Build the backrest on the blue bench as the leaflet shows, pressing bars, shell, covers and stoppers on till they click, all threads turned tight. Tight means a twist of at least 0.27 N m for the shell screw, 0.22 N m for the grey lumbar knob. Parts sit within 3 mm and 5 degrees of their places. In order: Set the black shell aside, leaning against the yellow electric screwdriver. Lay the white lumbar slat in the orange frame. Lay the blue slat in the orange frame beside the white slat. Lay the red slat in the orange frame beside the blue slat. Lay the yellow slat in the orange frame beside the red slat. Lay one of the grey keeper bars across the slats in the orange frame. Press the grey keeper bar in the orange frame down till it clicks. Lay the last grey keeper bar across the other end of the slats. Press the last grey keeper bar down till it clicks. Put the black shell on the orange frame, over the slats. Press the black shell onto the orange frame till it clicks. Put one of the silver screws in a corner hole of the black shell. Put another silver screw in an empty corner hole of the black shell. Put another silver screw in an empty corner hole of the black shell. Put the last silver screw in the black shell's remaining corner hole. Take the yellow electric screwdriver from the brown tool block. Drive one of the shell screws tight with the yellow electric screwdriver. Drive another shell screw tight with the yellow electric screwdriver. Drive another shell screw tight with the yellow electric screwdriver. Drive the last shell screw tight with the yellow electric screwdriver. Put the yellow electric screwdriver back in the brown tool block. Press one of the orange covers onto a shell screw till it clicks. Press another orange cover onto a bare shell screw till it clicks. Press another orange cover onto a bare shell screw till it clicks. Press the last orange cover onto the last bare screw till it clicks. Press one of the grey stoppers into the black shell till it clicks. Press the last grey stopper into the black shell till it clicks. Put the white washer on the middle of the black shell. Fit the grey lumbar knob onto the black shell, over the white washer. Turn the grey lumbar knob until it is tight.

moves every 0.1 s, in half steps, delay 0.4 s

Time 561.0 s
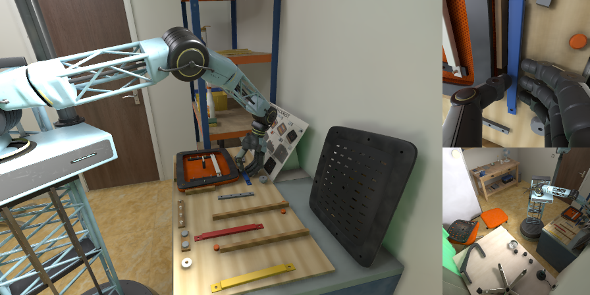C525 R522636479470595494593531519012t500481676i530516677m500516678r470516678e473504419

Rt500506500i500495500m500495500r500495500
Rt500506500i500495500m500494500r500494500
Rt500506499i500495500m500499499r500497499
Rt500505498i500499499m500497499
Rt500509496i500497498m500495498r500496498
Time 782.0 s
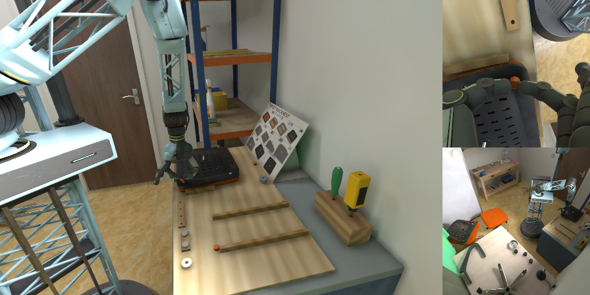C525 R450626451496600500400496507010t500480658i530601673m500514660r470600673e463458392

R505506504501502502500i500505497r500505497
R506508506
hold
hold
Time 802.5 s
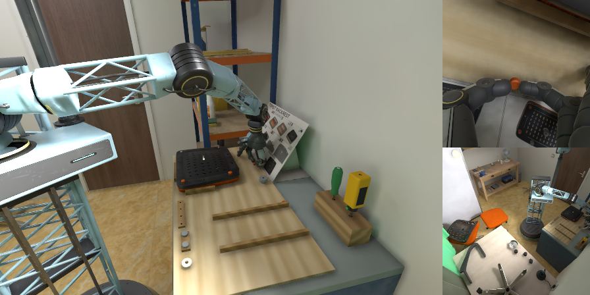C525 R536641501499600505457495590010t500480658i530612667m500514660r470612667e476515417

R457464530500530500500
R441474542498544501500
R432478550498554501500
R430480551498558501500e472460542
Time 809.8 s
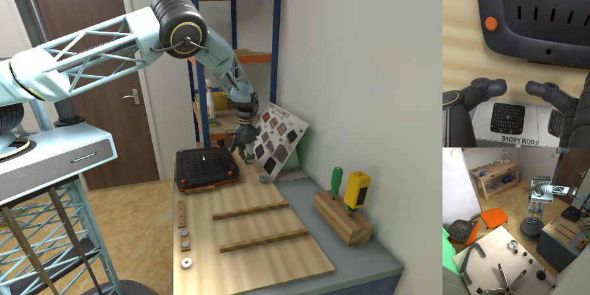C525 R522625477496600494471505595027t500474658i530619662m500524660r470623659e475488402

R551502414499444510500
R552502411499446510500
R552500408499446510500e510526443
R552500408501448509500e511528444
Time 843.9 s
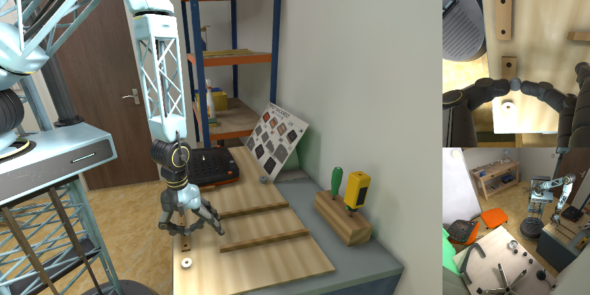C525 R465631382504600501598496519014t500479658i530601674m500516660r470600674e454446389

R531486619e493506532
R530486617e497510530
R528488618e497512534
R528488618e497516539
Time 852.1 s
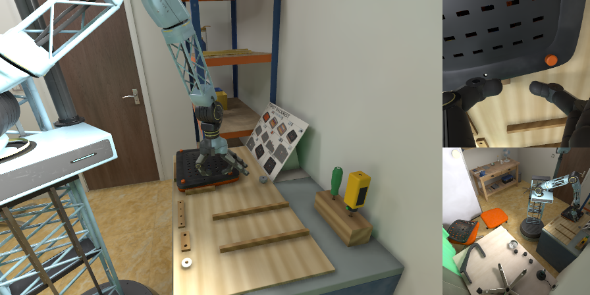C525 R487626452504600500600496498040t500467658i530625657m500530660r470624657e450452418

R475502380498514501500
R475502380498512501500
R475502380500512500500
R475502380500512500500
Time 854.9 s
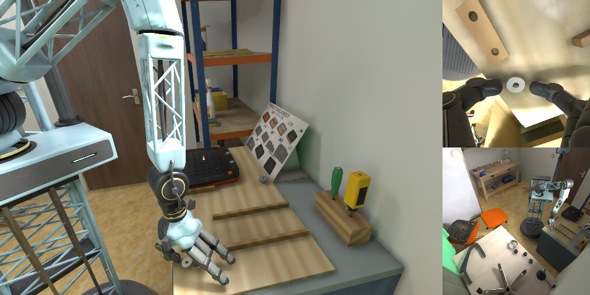C525 R467640360505600498594495467040t500467658i530625657m500530660r470624657e463455374

Rt500504500m500495500
Rt500503500m500495500
Rt500503500m500495500
Rt500503500m500495500
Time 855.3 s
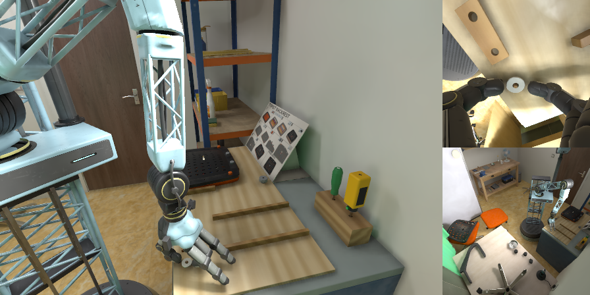C525 R467640360505600498594495467035t500469658i530625657m500528660r470624657e463455374

Rt500504500m500495500
Rm500495500
Rt500500499m500499499
Rt500501498i500496504m500496498r500497502
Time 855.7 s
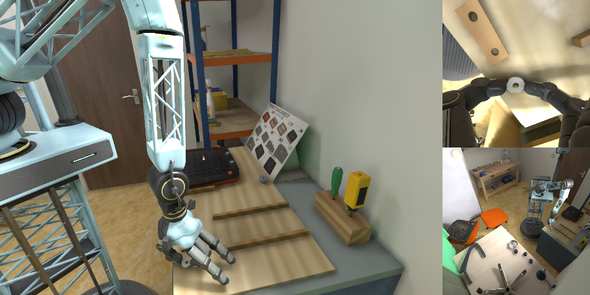C525 R467640360505600498594495467025t500473658i530625657m500521660r470624657e463455374

Ri500493506m500496497r500494505
Rt500503499i500493506m500495498r500493506
Ri500493506r500492506
Ri500492506r500492506
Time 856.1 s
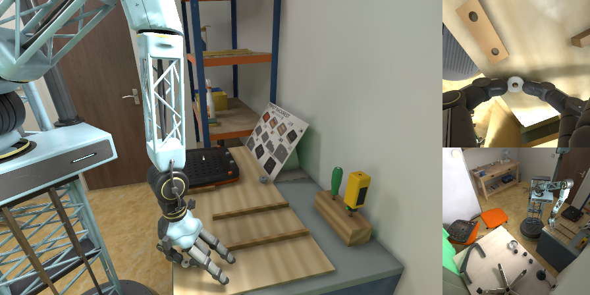C525 R467640360505600498594495467021t500475659i530625657m500519661r470624657e463455374

Rr500493505
Ri500497502r500492505
Ri500497502
R500496500
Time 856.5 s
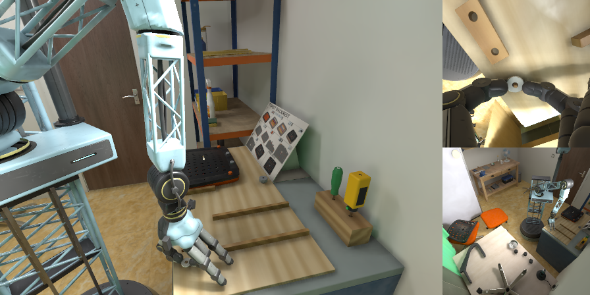C525 R467640360505600498594495467020t500476658i530617663m500519660r470616664e463455374

R500490500i500497502r500497502
R499486498
R499482503
R499478526
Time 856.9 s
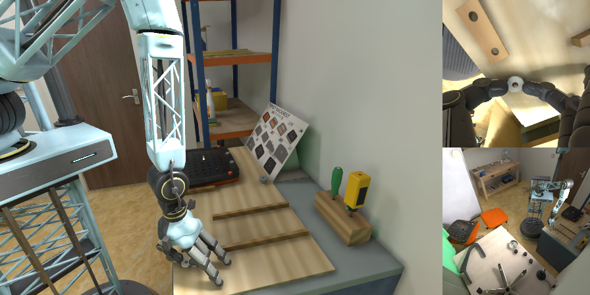C525 R467640360505600498594495467020t500476658i530612667m500519660r470607670e463455374

R501476553500498500500
R502478585498494501500i500498501
R502482608498490501500
R502484620500488500500
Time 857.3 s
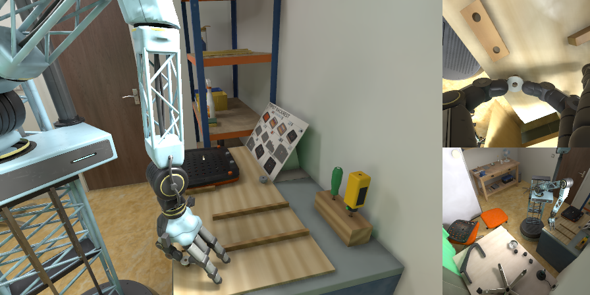C525 R467637361505600498594495467020t500476658i530609669m500519660r470605671e461453373

R501484623500486500500i500498501
R503484622500486500500
R501484623501486502500
R503484622501484502500
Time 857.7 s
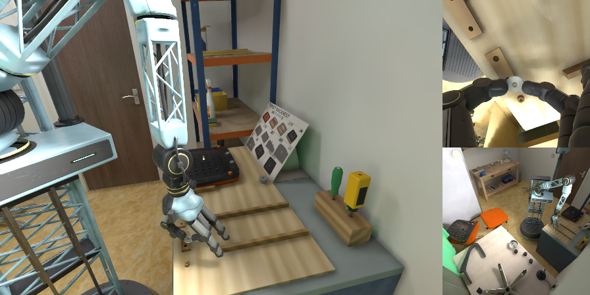C525 R467632379505600498596495471020t500476658i530607670m500519660r470605671e457448385

R503484622502484499500
R503484622502484499500
R501484623500484500500
R503484622500484500500
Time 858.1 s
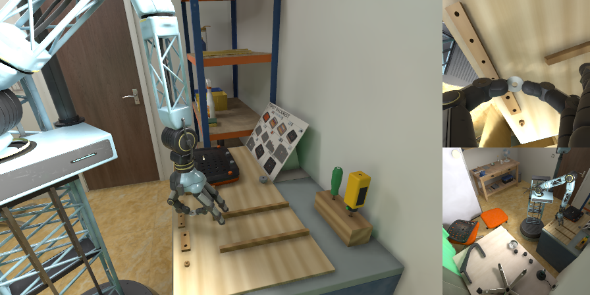C525 R468629403504600498598495480020t500476658i530606671m500519660r470605671e451445402

R503484622500484500500
R501484623502484499500e484504535
R503484622502484499500e487506533
R502484620500484500500e486510536
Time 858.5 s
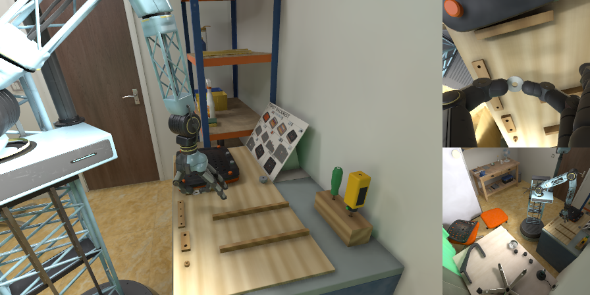C525 R469626428505600499600495492020t500476658i530606671m500519660r470605671e444444415

R501484623501486502500e486514539
R501484623503486501500e488516538
R503484619502488499500e490518538
R502484617502488499500e490522538
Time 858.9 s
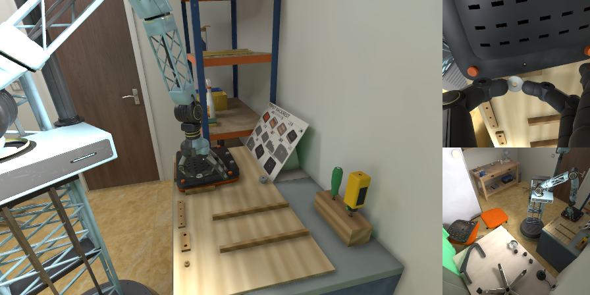C525 R471623453505600500600495503020t500476658i530606671m500519660r470605671e440445424

R501488611500490500500e493526539
R499504589500492500500
R502518562502496499500
R501516532502498499500
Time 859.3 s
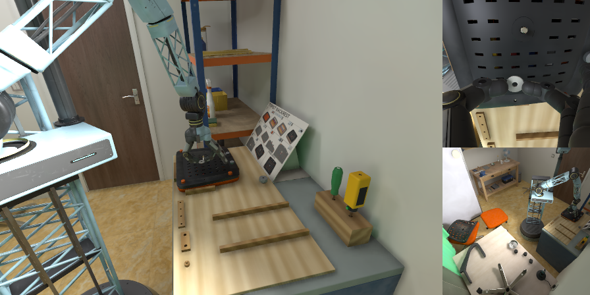C525 R471620478505600500599495512020t500476658i530606671m500519660r470605671e437448432

hold
R499500498
hold
hold
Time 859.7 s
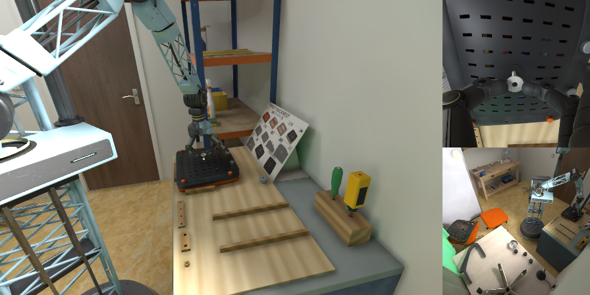C525 R472621493504600500598496517020t500476658i530606671m500519660r470605671e437454439

hold
R497500499502498499500
R496502500
R496506500
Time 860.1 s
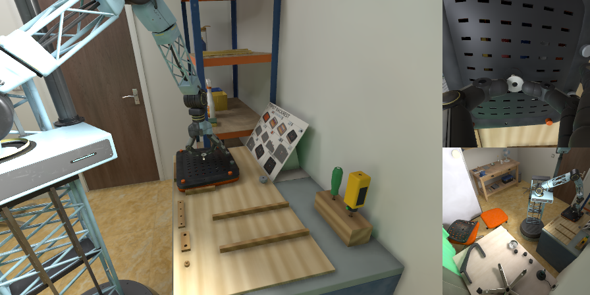C525 R472622495505600500598495517020t500476658i530606671m500519660r470605671e437455440

R498508501
R500512500
R500512500
R499512498
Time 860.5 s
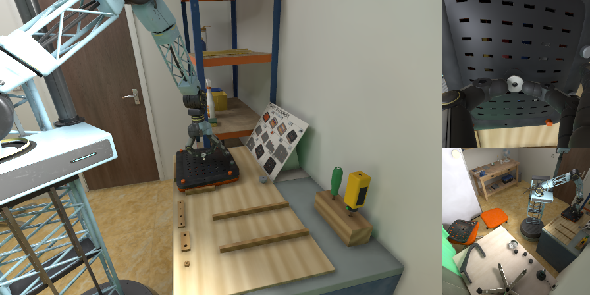C525 R472622495505600501598495518020t500476658i530606671m500519660r470605671e437455441

R499512498
R499512498
R500510500
R500506500
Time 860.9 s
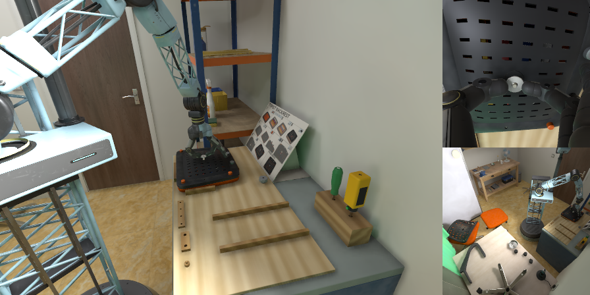C525 R472624495505600501598495518020t500476658i530606671m500519660r470605671e437456442

R500502500
hold
hold
Rt500501500m500497499
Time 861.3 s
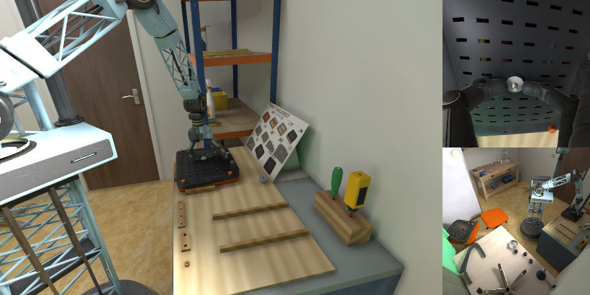C525 R472627495505600501598495518020t500476658i530606671m500519660r470605671e438458443

Rt500501500m500499500
Rt500499500m500501500
hold
Rt500498500m500502500
Rt500498500m500502500
Rt500495500i500509494m500507500r500509494
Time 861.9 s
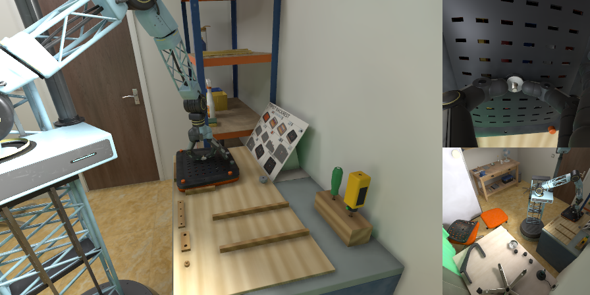C525 R472627495505600501598495518020t500476658i530606671m500519660r470605671e438458443

Rt500492500i500514491m500509500r500514490
Rt500494500i500515489r500515489
Rt500497500i500511492r500512491
Ri500506495
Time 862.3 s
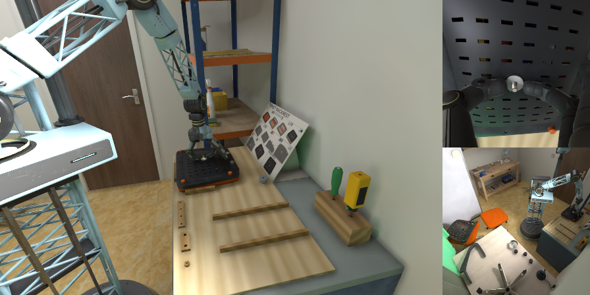C525 R472627495505600501598495518023t500474658i530606671m500520660r470605671e438458443

Ri500504497r500504497
hold
Ri500501499r500501499
hold
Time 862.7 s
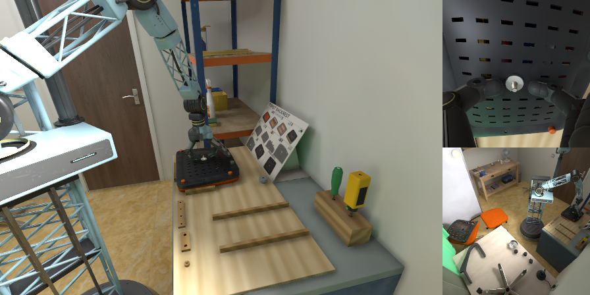C525 R472627495505600501598495518037t500468658i530621661m500528660r470620661e438458443

hold
R510478494500494500500t500497500i500502498m500503500
R527462486500486500500t500496500m500505500
R554470473500472500500t500496500
R575496462498460501500i500503497
R587512458497450502500
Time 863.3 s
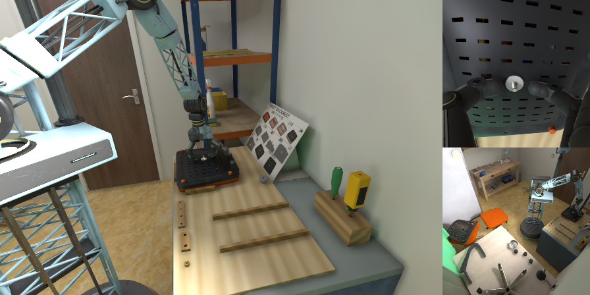C525 R472627495505600501598495518038t500468658i530623659m500529660r470624657e438458443

R588514460499444503500
R583512460499440503500
R583512460500440500500
R581514461500438500500
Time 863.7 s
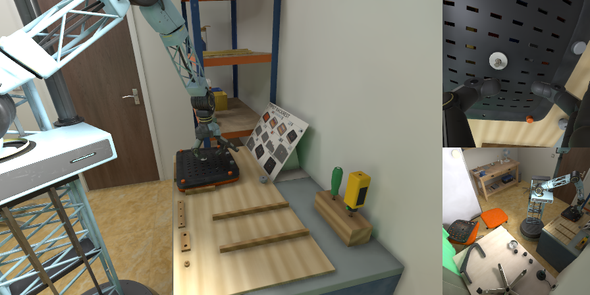C525 R483623489505600501592495540046t500465658i530623659m500534661r470625657e444457434

R580514462500438500500
R580514459500438500500
R581514461500438500500
R581514461500440500500e549560429
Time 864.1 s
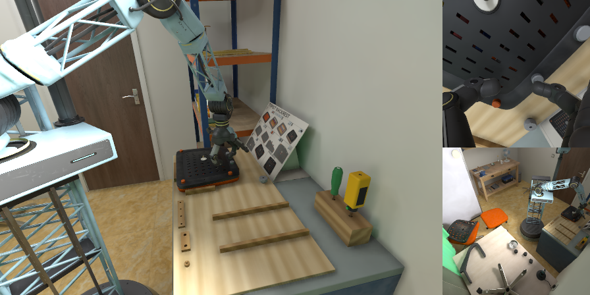C525 R498625482503600502571497570046t500464658i530622659m500534661r470625657e458465419

R583512460500442500500
R583514460500446500500
R580512462502452499500
R568512466502462499500
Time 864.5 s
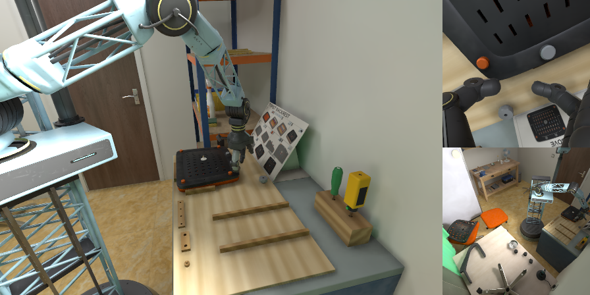C525 R516628473501600503528497596046t500464658i530622659m500534661r470625657e469475405

R558510472502472499500
R535506484500484500500
hold
hold
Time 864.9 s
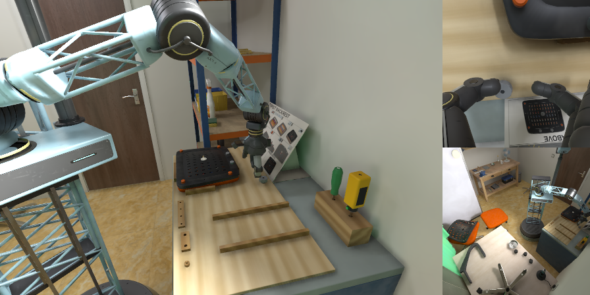C525 R533631465500600503492497600046t500464658i530622659m500534661r470625657e477488393

hold
hold
R501516497
R502532496499500498500
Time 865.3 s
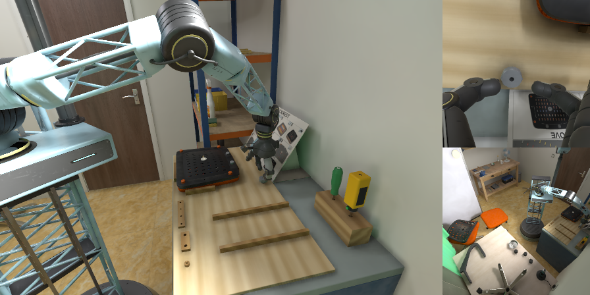C525 R539632462499600503481497598046t500464658i530622659m500534661r470625657e479494389

R501540495
R502532496
R500524496
R499518498
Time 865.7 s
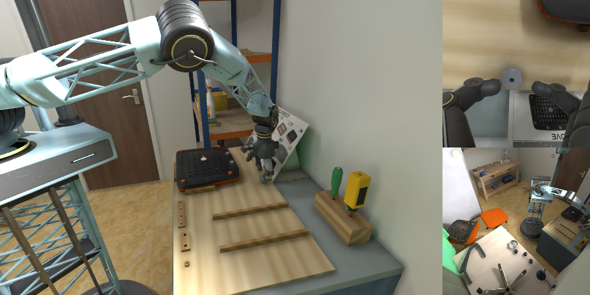C525 R539634461499600503482497598046t500464658i530622659m500534661r470625657e479494389

hold
R500502500
hold
Rt500502500i500502498m500498500
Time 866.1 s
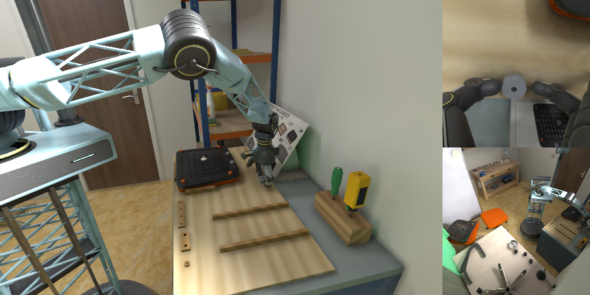C525 R539640461500600503482497598046t500464658i530622659m500534661r470625657e480499390

Rt500503500m500496500
hold
Rt500504500m500494500
Rt500506500m500494500
Rm500494500
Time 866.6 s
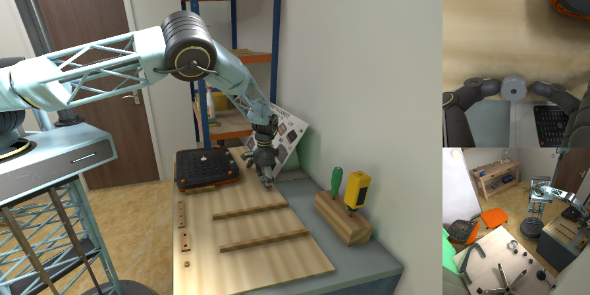C525 R539641461500600503482497598045t500465658i530622659m500533661r470625657e480499391

Rt500504500m500494500
Rt500500499m500497498r500499501
Rt500502498i500500499m500494496r500495504
Rt500504497i500496503m500491495r500493506
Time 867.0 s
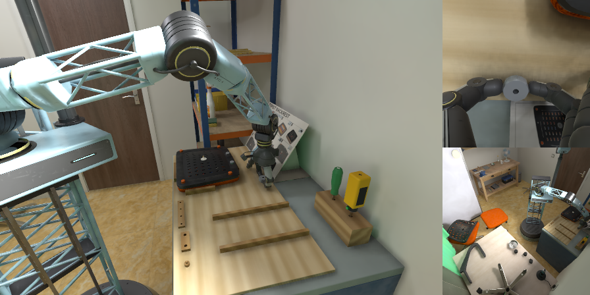C525 R539641461500600503482497598034t500469658i530621660m500527661r470625657e480499391

Ri500493506m500491496r500493506
Rt500506498i500494505m500491497r500492506
Ri500495503r500492506
Ri500495503m500491497r500492506
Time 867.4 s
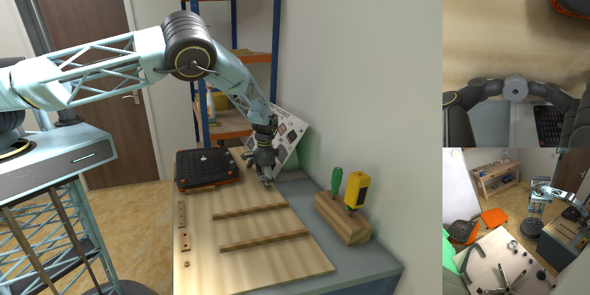C525 R539641461500600503482497598032t500470658i530619662m500525660r470622659e480499391

Rt500506498i500496503r500492505
R501496497r500492505
R501478497i500499501r500492505
R499452498r500492505
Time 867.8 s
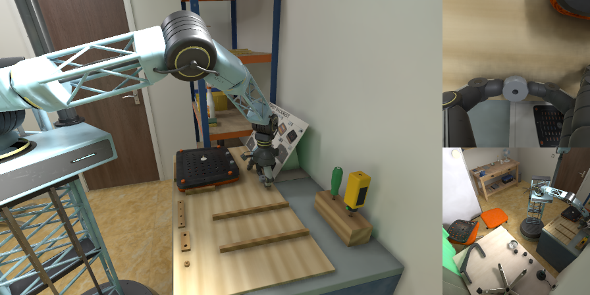C525 R539641461500600503482497598031t500470657i530612668m500525660r470613666e480499391

R489420504499494498500
R476406510500488500500e485434486
R453412523500474500500e483436487
R431432532498458501500
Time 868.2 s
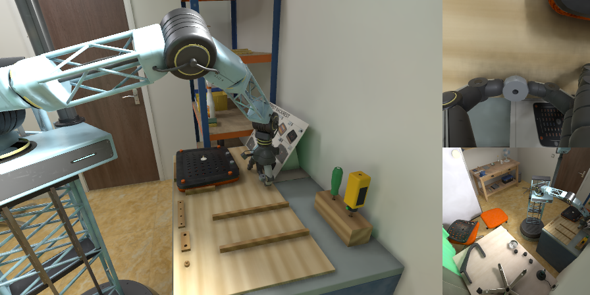C525 R539639461500600503482497598031t500470657i530609670m500525660r470606671e480498390

R415456541498446501500
R411472542498442501500
R409488543498438501500
R410496544498436501500
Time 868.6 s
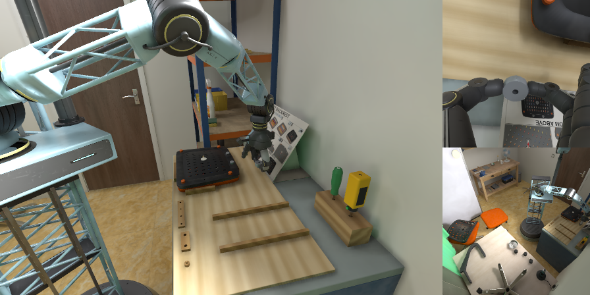C525 R533621464500600503469497595031t500470657i530608670m500525660r470600674e477485387

R410500544498436501500e497498514
R411500542498436501500
R411500539501436502500
R411500542501436502500
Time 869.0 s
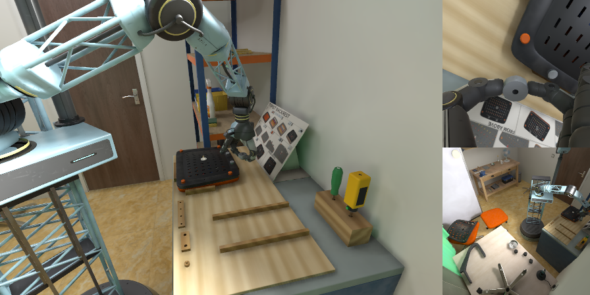C525 R515616472500600502433498574031t500470657i530608670m500525660r470600674e473477389

R409500543499438503500
R407500544498440501500
R409500543500446500500e495506531
R412502540501452502500
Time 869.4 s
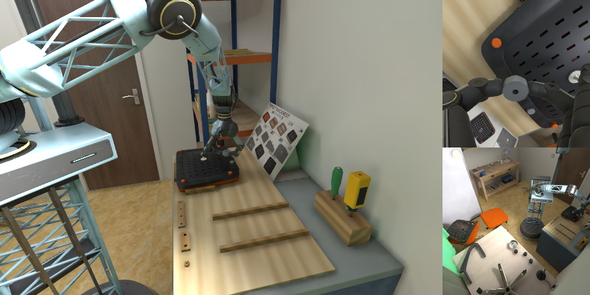C525 R497616481499600501407499537031t500470657i530608670m500525660r470600674e472476392

R430514530499466503500
R449524523499478503500
R470520513501488502500
R490508503
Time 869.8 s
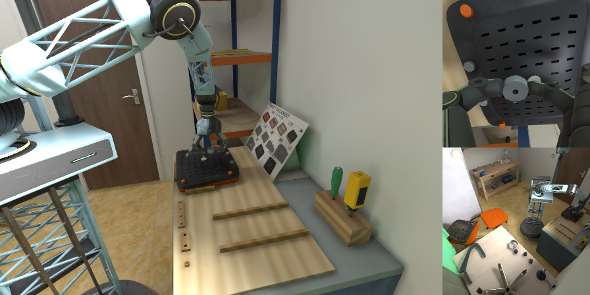C525 R479616491499600500400499496031t500470657i530608670m500525660r470600674e471476399

hold
hold
hold
R503502498
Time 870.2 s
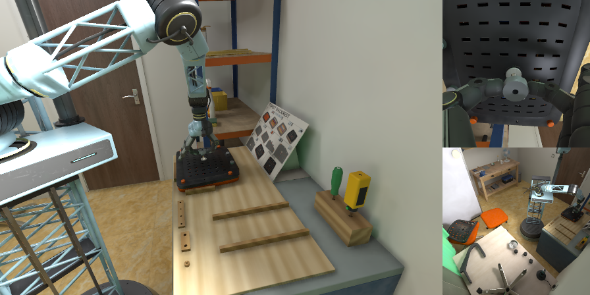C525 R470620495497600500402497481031t500470657i530608670m500525660r470600674e471479404

R504506495
R504510495
R502510499
R500508500
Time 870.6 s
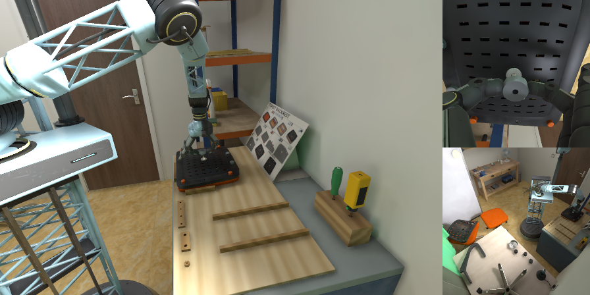C525 R470620495497600500402497482031t500470657i530608670m500525660r470600674e471479404

R500508500
R499508498
R499508498
R500506500
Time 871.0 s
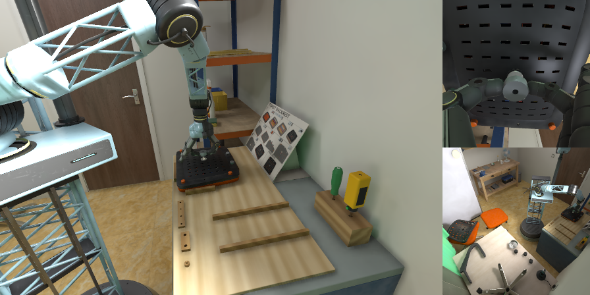C525 R471622494497600500402497482031t500470657i530608670m500525660r470600674e472480404

hold
hold
hold
R499502498t500507497m500489496
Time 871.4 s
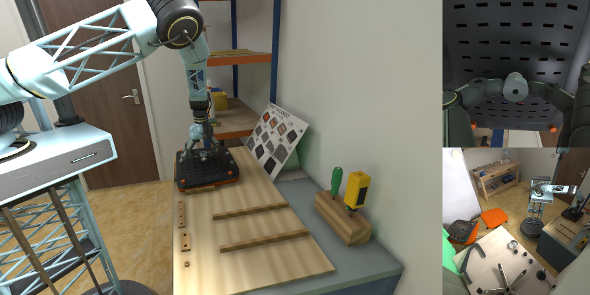C525 R471623494497600500402497482031t500471657i530608670m500525660r470600674e472481404

R499506498
R499506498
R499506498500506500500
R499502498500536500500e486480520
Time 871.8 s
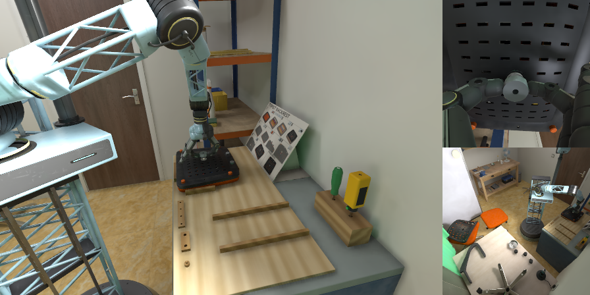C525 R471624494497600500402497482031t500471657i530608670m500525660r470600674e472482405

R499502498500570500500
R497498499500588500500
R497498499500592500500
R497498499500592500500
